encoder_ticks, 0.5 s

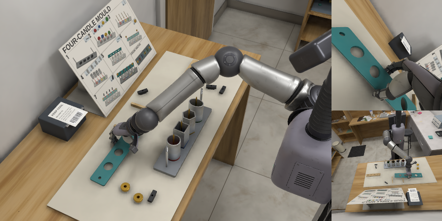R joints 109 3 50 75 -101 -52 82, 608 48 28, 0 -6 -100, 100 -5 0, 51, tips 13 7 105, 20 70 105, 5 70 105, -8 34 52. Torso joints 683. Base. Camera 123 739 1063, 30 -63 -72, -90 -43 0
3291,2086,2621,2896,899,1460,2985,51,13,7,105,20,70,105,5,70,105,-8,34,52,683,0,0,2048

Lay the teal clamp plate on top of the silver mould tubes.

3335,2097,2639,2909,942,1438,2949,36,14,29,102,19,59,105,5,59,103,-8,34,49,683,0,0,2048
